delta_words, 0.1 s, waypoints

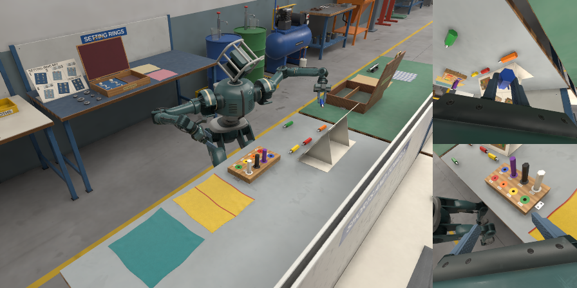R -53 890 1404, 69 71 17, 23 2 -97, 110. L 711 907 1914, -11 77 -63, 99 0 -17, 27. Base. Camera 1889, -2 54 84, 100 3 0

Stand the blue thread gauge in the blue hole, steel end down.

R right 0 L right 1 up 1 close 27 B506469530
